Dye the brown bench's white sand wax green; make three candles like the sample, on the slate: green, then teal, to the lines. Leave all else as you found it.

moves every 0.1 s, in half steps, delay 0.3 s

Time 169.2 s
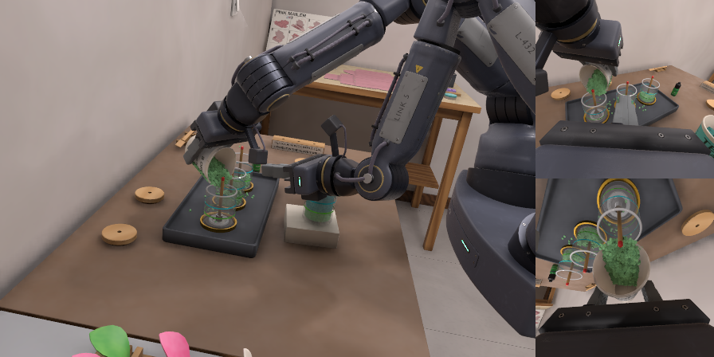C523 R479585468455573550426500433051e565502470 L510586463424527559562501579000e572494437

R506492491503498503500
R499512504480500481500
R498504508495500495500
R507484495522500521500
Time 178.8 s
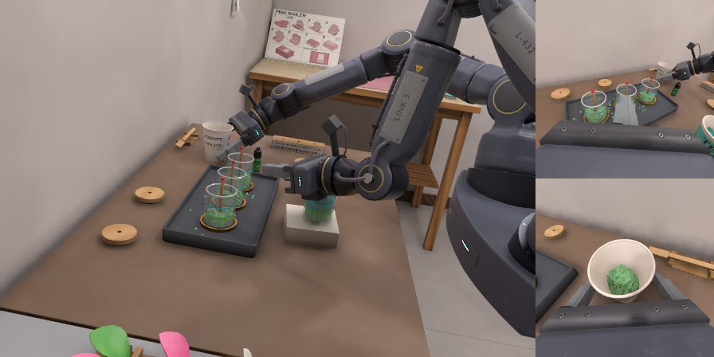C523 R478611547425559470463500593100e590537561 L510586463424527559562501579000e572494437

hold
hold
R501498496
hold
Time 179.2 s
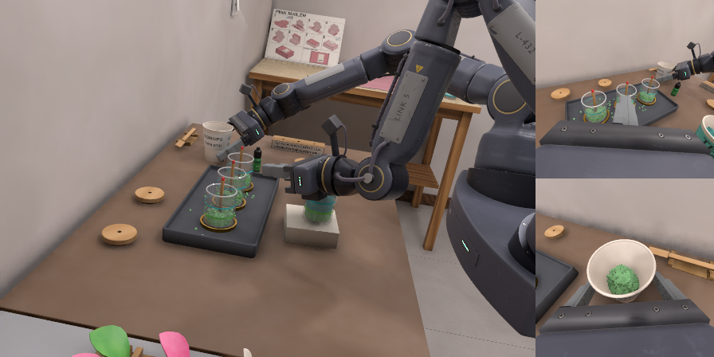C523 R478611547425559470463500593100e590537561 L510586463424527559562501579000e572494437

hold
hold
R510490502
R520482504
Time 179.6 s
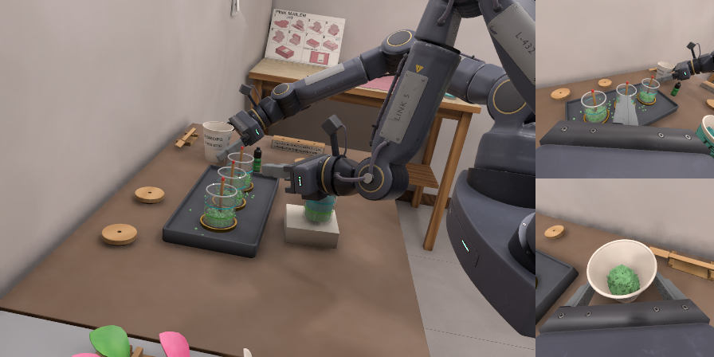C523 R478611547425559470463500593100e590537561 L510586463424527559562501579000e572494437

R534464512
R544448516
R551426520
R554406516
R551396510500498498500
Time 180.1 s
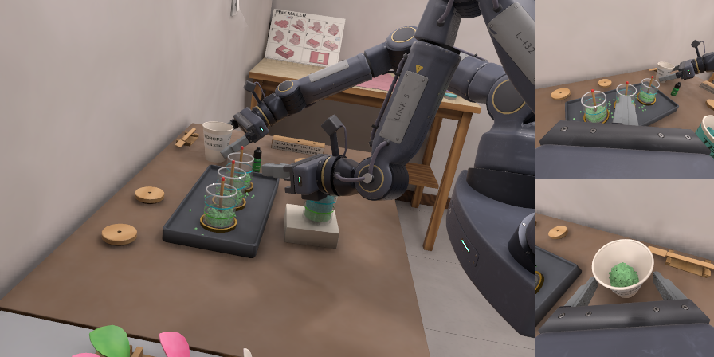C523 R482606549425559470463500593100e596531564 L510586463424527559562501579000e572494437

R548400499500494498500
R557424474502484498500
R573458449502472498500
R596488428503462497500
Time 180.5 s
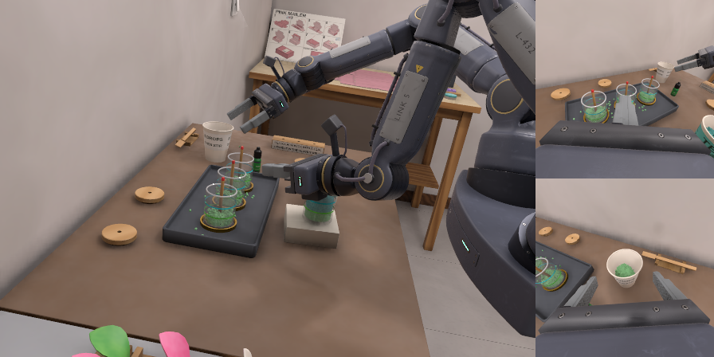C523 R493587552425559470462500593100e607513563 L510586463424527559562501579000e572494437

R612510415501456496500
R619520408500452498500
R619520408500452500500
R621518409498452500500
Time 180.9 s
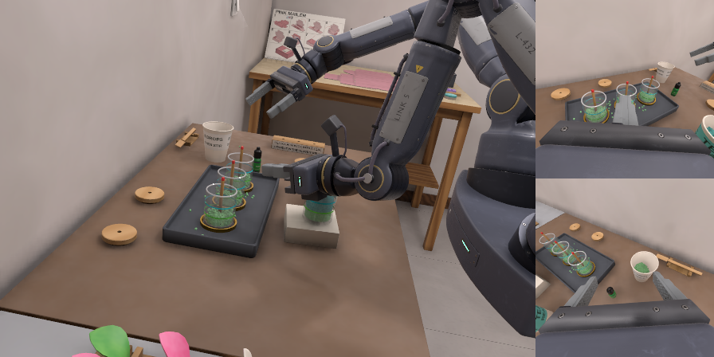C523 R507580543432561459447499585100e616507563 L510586463424527559562501579000e572494437

R619518408496452501500
R607516420496458501500
R589512432497464503500
R562508455498476502500
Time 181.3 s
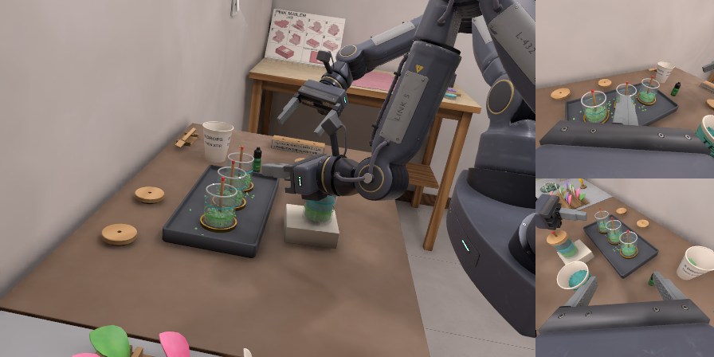C523 R534584522453561437420500560100e629507565 L510586463424527559562501579000e572494437

R535504473498486502500
hold
hold
R500498498
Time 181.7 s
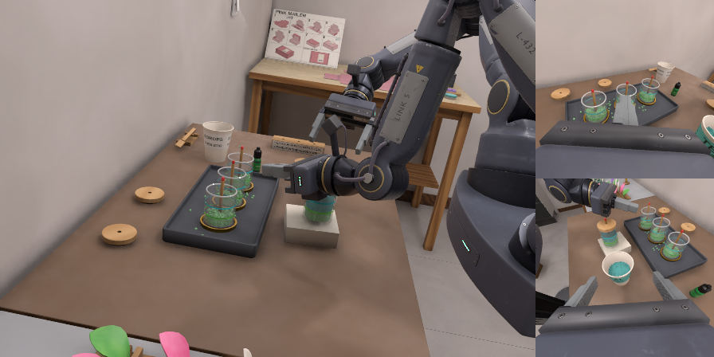C523 R550587510467559427409500541100e633508566 L510586463424527559562501579000e572494437

hold
hold
R499510494
R497522487
R495540478500498500500
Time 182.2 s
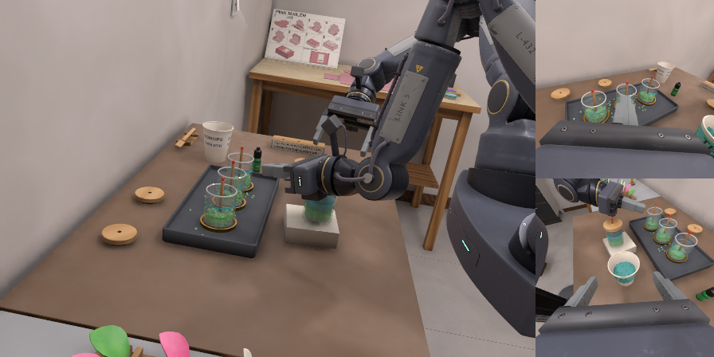C523 R551587510468559426408500540100e633508566 L510586463424527559562501579000e572494437

R492556472
R489564467
R490560465
R490554463
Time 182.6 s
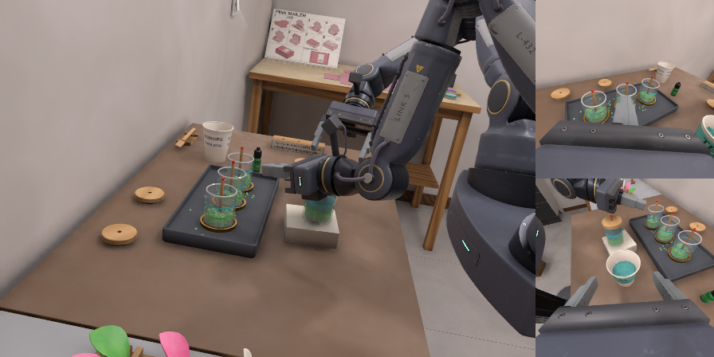C523 R550593507468559425408500539100e628515569 L510586463424527559562501579000e572494437

R489542467
R487532466
R489522469
R493514476
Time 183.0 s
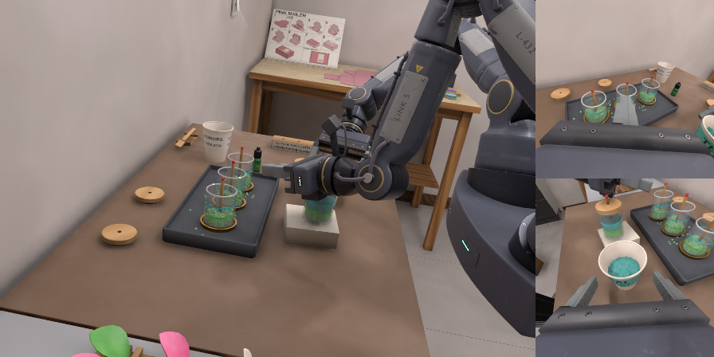C523 R547606500468559425408500539100e620524571 L510586463424527559562501579000e572494437

R495508485
R498504491
hold
hold
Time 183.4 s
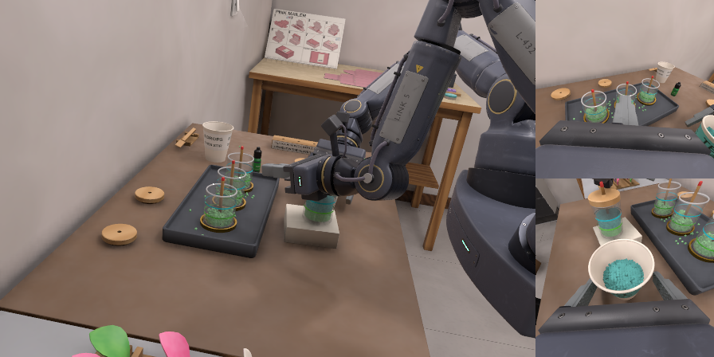C523 R545610495468559425408500539100e616527571 L510586463424527559562501579000e572494437

R502498498500500500460
R502498498500500500460
R502498498500500500460
hold
R502498498500500500460
R500498498500500500471
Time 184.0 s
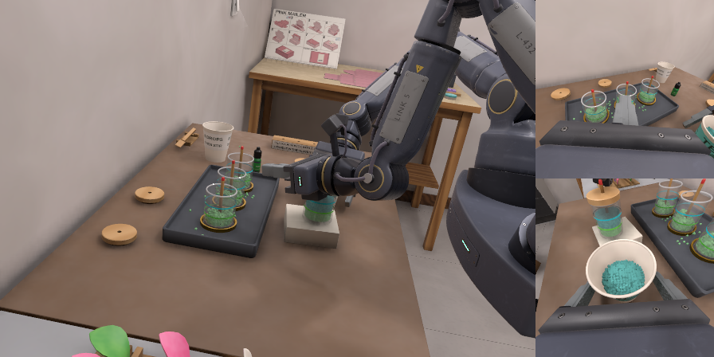C523 R544611494468559426408500539100e615528571 L510586463424527559562501579000e572494437

hold
hold
hold
hold
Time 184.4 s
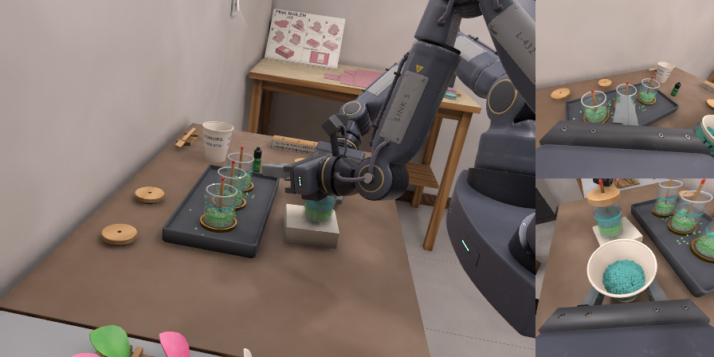C523 R544611494468559425408500539062e615528571 L510586463424527559562501579000e572494437

hold
hold
hold
R502500498500500500497
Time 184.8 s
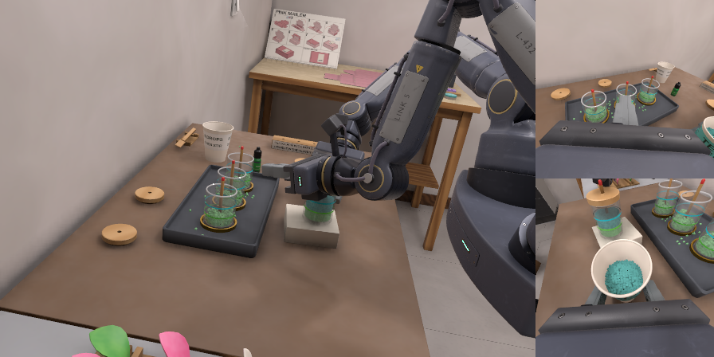C523 R544611494468559425408500539054e615528571 L510586463424527559562501579000e572494437

R502500498500500500497
hold
hold
hold
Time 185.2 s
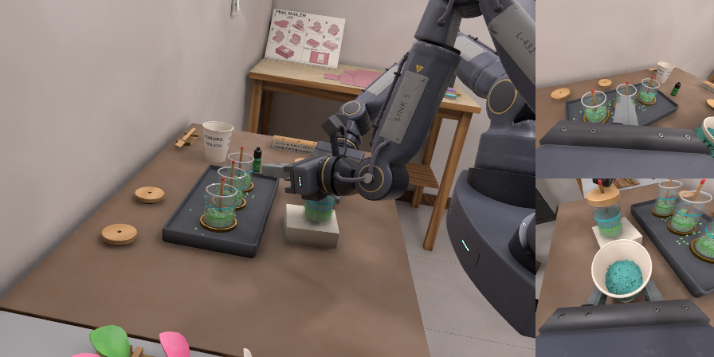C523 R544611494468559425408500539054e615528571 L510586463424527559562501579000e572494437

R502492498 L502496498
R502482498 L502494498
R500464498502498500500 L502496498
R498446498502494502500 L501502496
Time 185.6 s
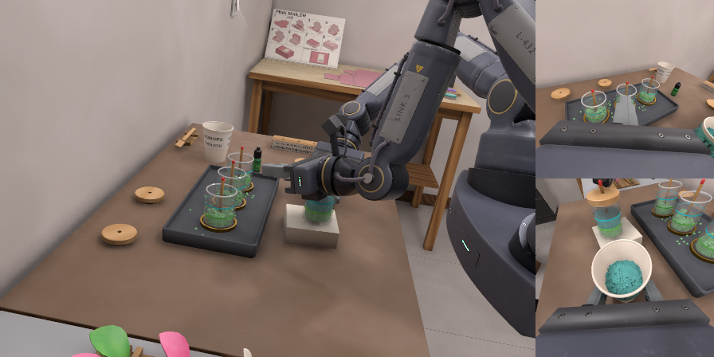C523 R544611494468559425408500539054e615528571 L510586463424527559562501579000e572494437

R490424500505482505500
R481412504508470508500
R467414509513454513500 L502498498
R456424513518442519500
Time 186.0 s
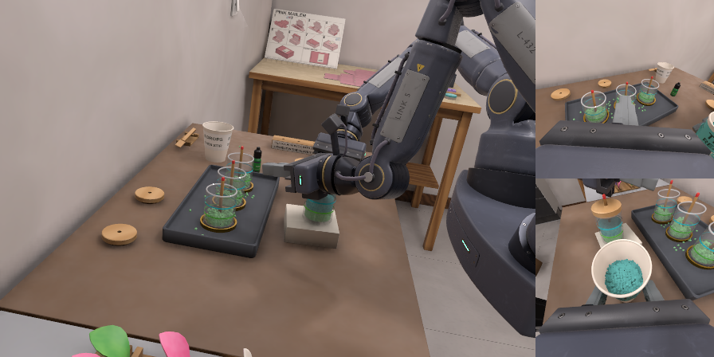C523 R544602494470559425407499536054e616519568 L510586463424527559562501579000e572494437

R447438517522434521500
R440448519525432524500
R434464522527436525500
R424468526531438527500
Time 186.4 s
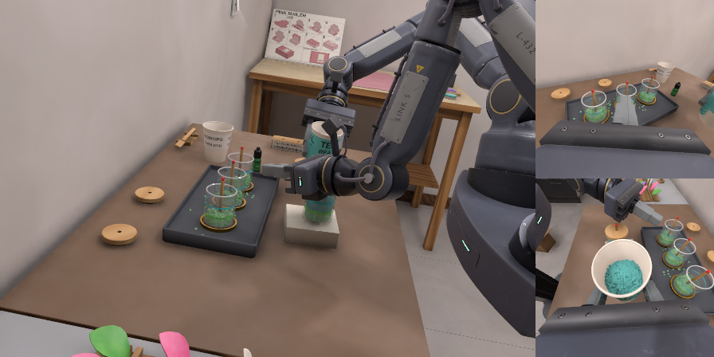C523 R538587496487564424401489507054e610512564 L510586463424527559562501579000e572494437

R416478528536444531500
R411486531538454531500
R402492533544466531500
R400500535547478527500
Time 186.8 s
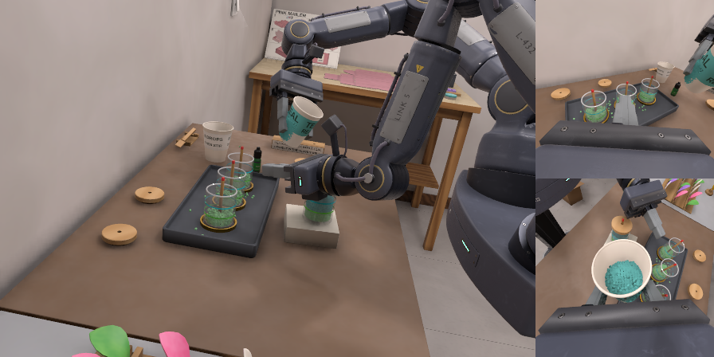C523 R521578502509580441416474453054e588513553 L510586463424527559562501579000e572494437

R402508535550492524500
R408516536550504522500
R414526534549514517500
R428536529545520510500
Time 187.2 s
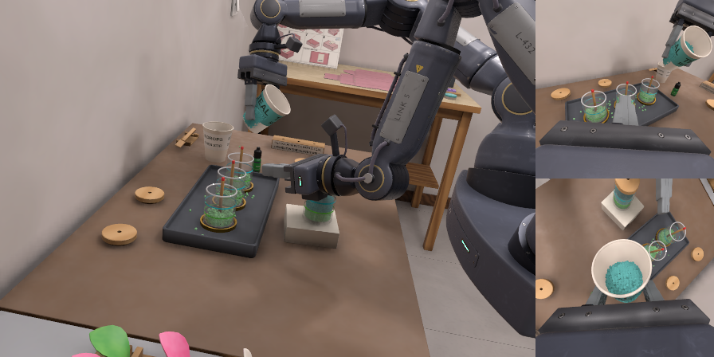C523 R500577510502595470434479427054e575512539 L510586463424527559562501579000e572494437

R448536519534520506500
R471530512521514505500
R488518508
hold
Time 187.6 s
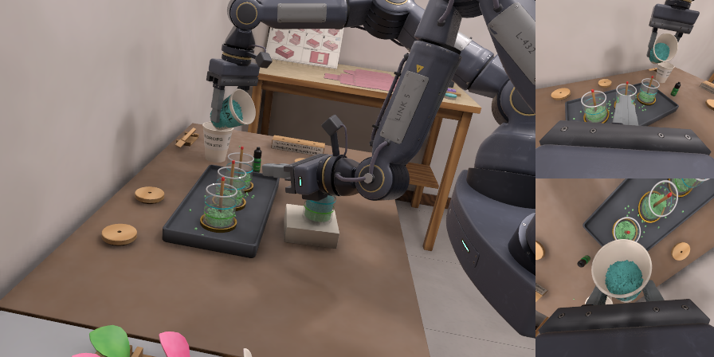C523 R483583516492600503429497430054e564515525 L510586463424527559562501579000e572494437

R502500500502502500500
hold
hold
hold
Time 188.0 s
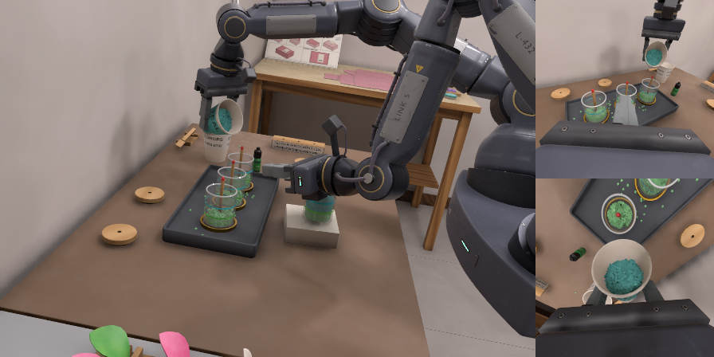C523 R481586518491599510426500433054e563516523 L510586463424527559562501579000e572494437

hold
hold
R504500501
hold
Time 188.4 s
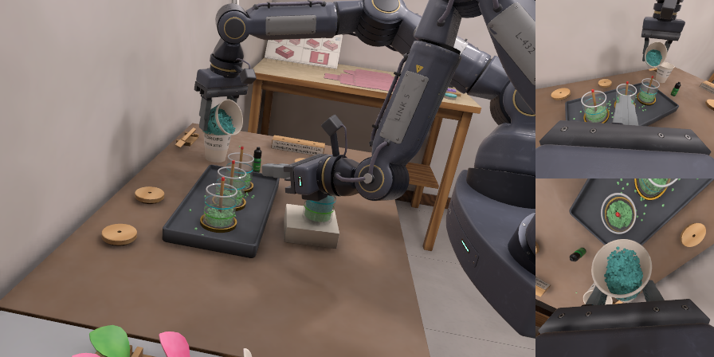C523 R480586518491599511425501434054e563516523 L510586463424527559562501579000e572494437

hold
hold
hold
hold
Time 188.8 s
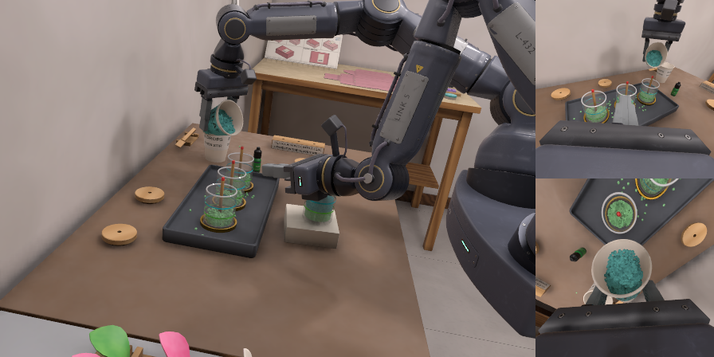C523 R481586518491599511425501434054e563516523 L510586463424527559562501579000e572494437

hold
hold
R503500495505500505500
R509504490510500510500
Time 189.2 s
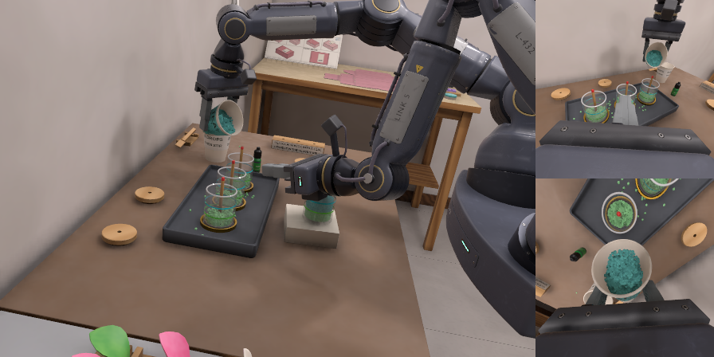C523 R481586518491599511425501434054e563516523 L510586463424527559562501579000e572494437

R514510485518500519500e518470510
R517512481524498522500
R517510481520498519500
R511504486517500516500
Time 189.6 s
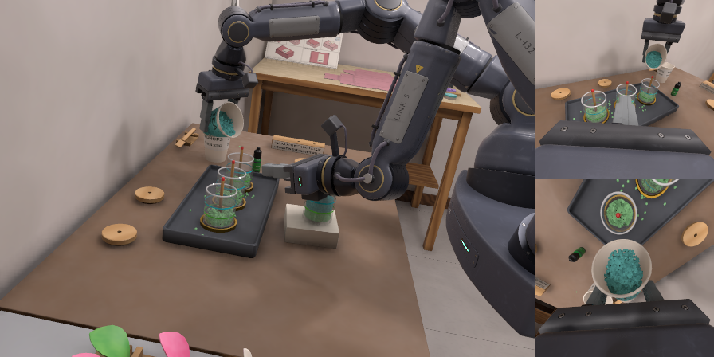C523 R481587517488598514425500434054e564514524 L510586463424527559562501579000e572494437

R508496492520500519500
R506488493522500521500
R503502497498500498500
R500516502475500476500
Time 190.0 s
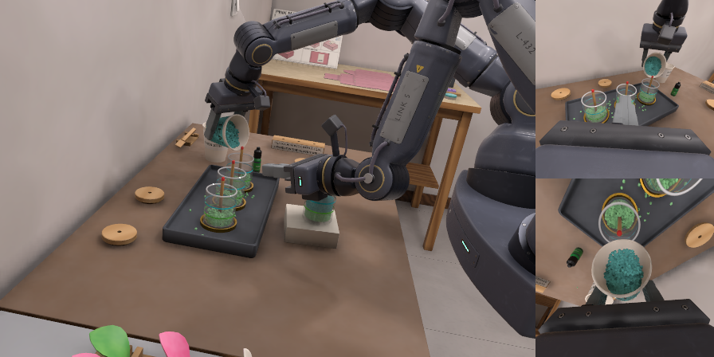C523 R484590514473591530426500433054e568505523 L510586463424527559562501579000e572494437

R499506504493500494500
R503482495522500521500
R506486491508500508500
R502508498481500483500
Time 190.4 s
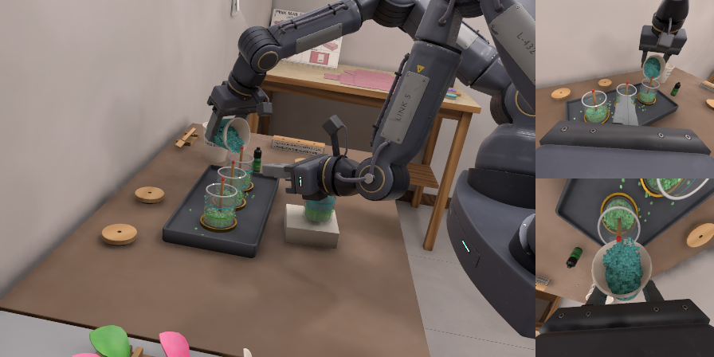C523 R484590514475593528426500433054e567507523 L510586462424527559562501579000e572494437

R499504504497500497500
R503482497524500522500
R506486491508498508500
R500508498481500483500
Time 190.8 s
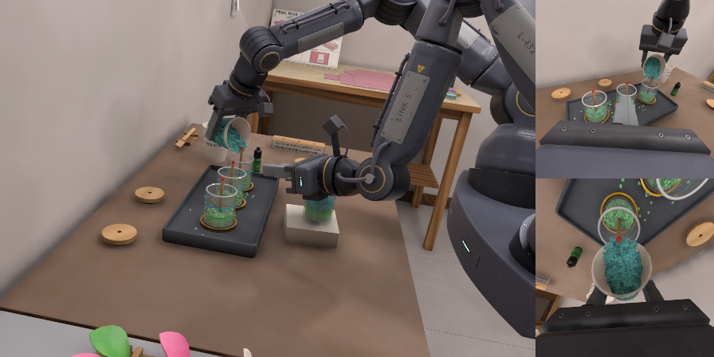C523 R484591514475592528425500434054e567506522 L510586463424527559562501579000e572494437

R499504506497502497500
R505484497524500522500
R506488491508498508500
R500508498481500483500
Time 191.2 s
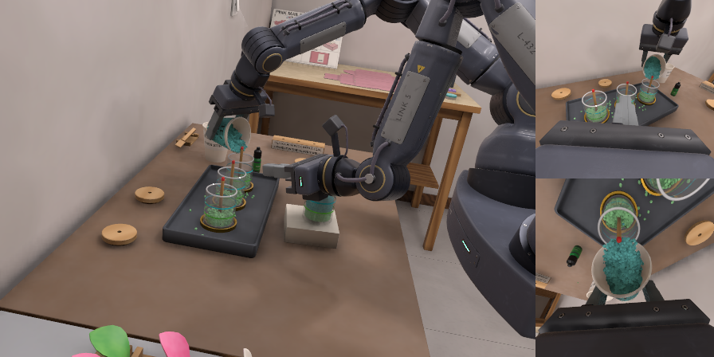C523 R484589514472591531425500433054e568505521 L510586462424527559562501579000e572494437

R499502506497500497500e496510507
R505482497524500522500e506474475
R506488491508498508500
R500510498483500484500
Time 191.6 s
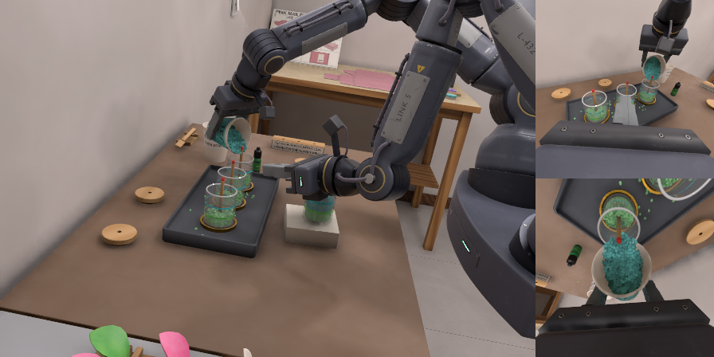C523 R484590514472590532425500434054e568504520 L510586463424527559562501579000e572494437

R499502506498502498500
R505482495524500522500
R506488491506498510500
R500512502478500481500
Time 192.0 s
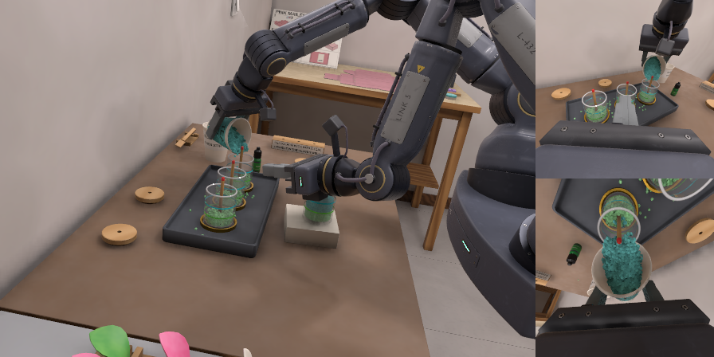C523 R484589514470589534425500434054e568503519 L510586463424527559562501579000e572494437

R496518509476500478500
hold
R503494497500500502500
hold
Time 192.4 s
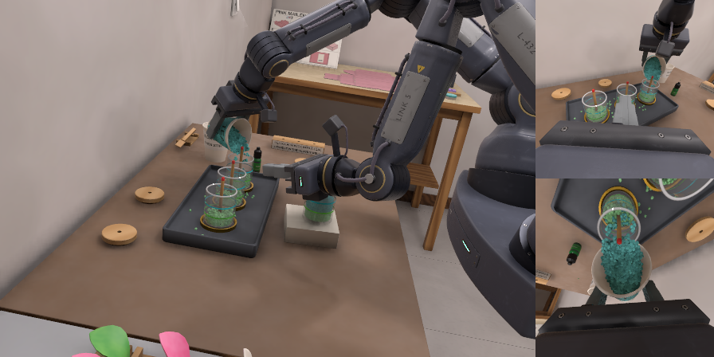C523 R484589514470589534425500434054e568504520 L510586463424527559562501579000e572494437

hold
hold
hold
hold
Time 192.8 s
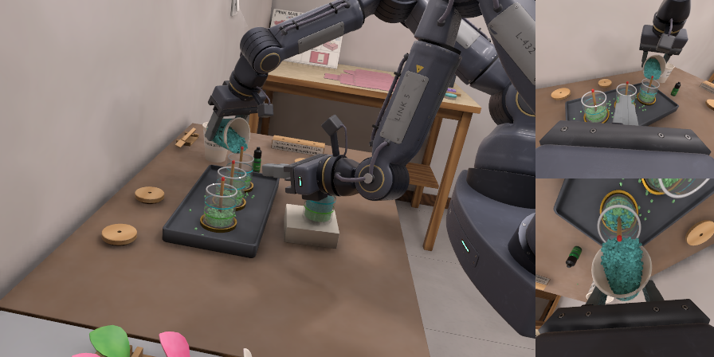C523 R484589514470590532426499433054e568503520 L510586463424527559562501579000e572494437

hold
hold
R506480493526500522500
R511468488541500536500
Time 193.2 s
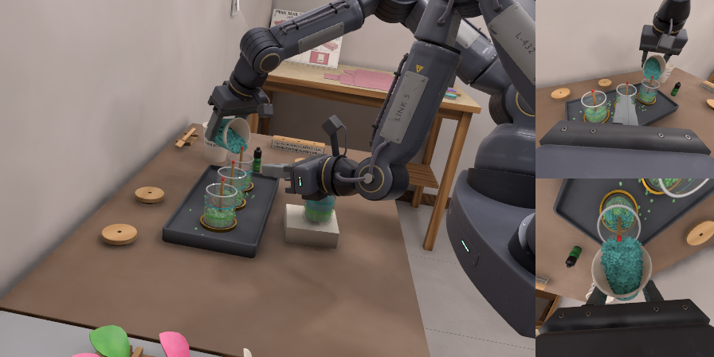C523 R484590514470590532426499433054e568503520 L510586463424527559562501579000e572494437

R506486491514500511500
R497514505480500481500
R496508507490500491500
R505486497513500513500
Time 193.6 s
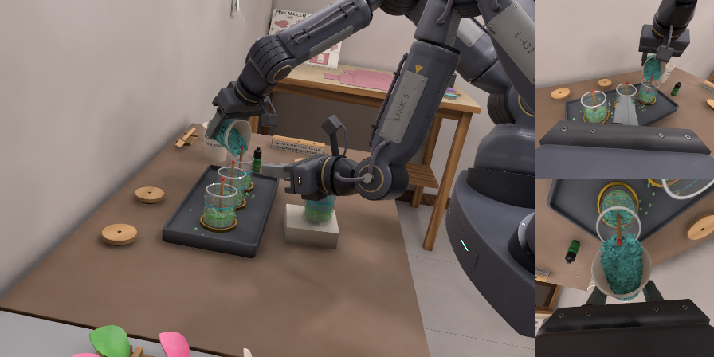C523 R485587513459579545426500433054e569498514 L510586463424527559562501579000e572494437

R506492491502500502500
R500514502480500481500
R499506506495500495500
R505484497521500517500e503482476
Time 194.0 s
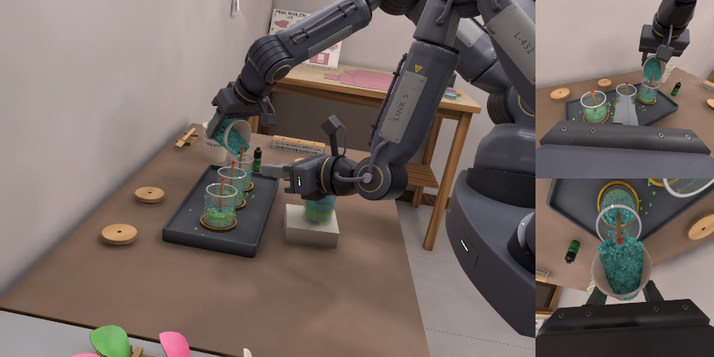C523 R485587513460580544426500433054e569498515 L510586463424527559562501579000e572494437

R504488491505498505500
R500510500481500483500
R499504506495500495500
R505484495520500519500
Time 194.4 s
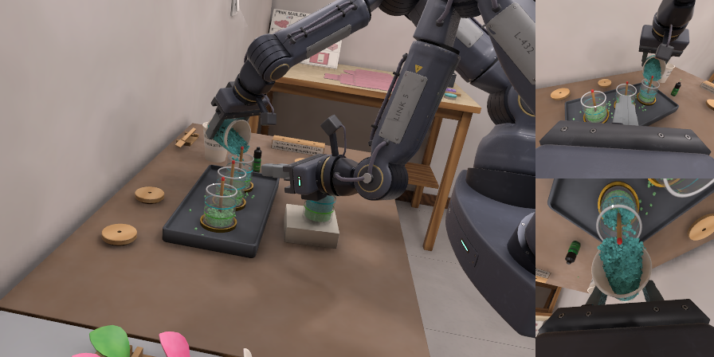C523 R485587513460580545426500433054e569498515 L510586463424527559562501579000e572494437

R504490491505500507500
R500512500479500483500
R499504506495500495500
R505484497521500517500
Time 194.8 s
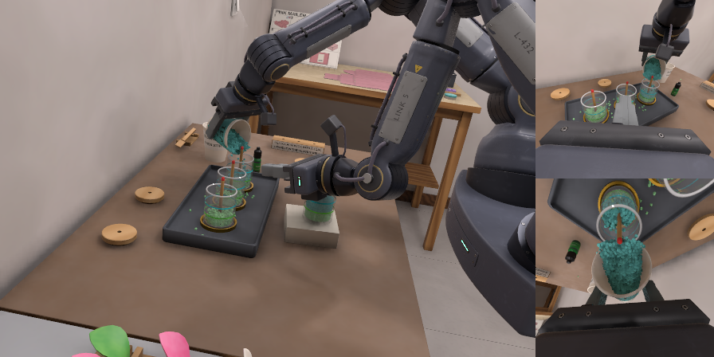C523 R485587513460580545426500433054e569498514 L510586463424527559562501579000e572494437

R504488493507500506500
R500512500481500483500
R499504504493500494500
R505484495520500519500
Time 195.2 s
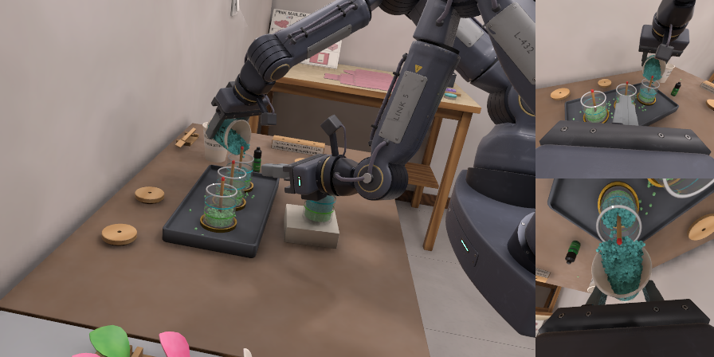C523 R485587513460580545426500433054e569498513 L510586463424527559562501579000e572494437

R504488493506500508500
R500514502478500481500
R495518511476500478500
R500506502
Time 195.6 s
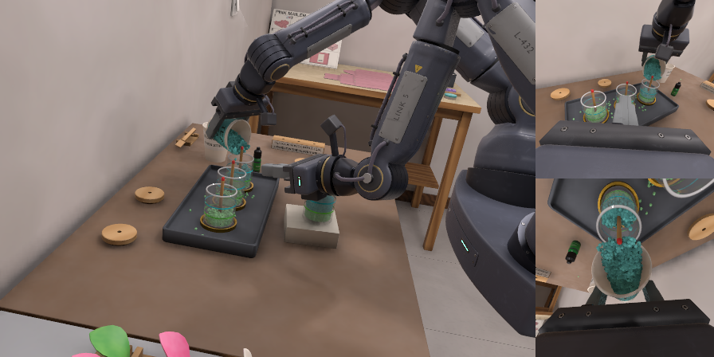C523 R485587513460579545426500433054e569497513 L510586463424527559562501579000e572494437

R503494495500498502500
R503494497
hold
hold
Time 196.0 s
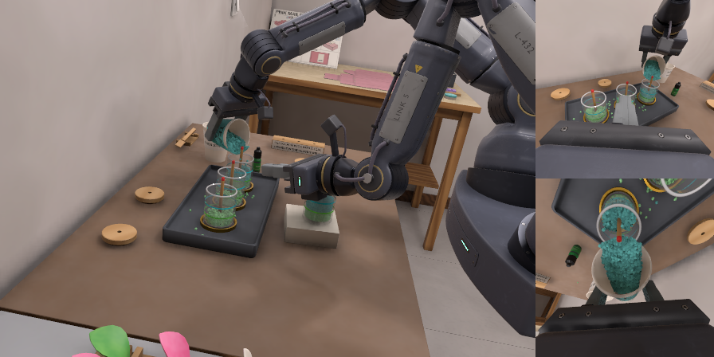C523 R484590514469588535425500433054e568501517 L509586463424527559562501579000e572494437

hold
hold
R508480494526502522500
R511466488543502536500
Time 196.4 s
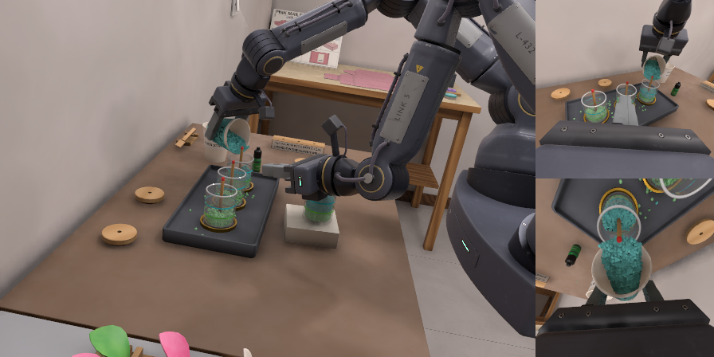C523 R484589514468588535426500433054e568501517 L510586463424527559562501579000e572494437

R507484489515498514500
R497514505478500481500
R493518513474500478500
hold
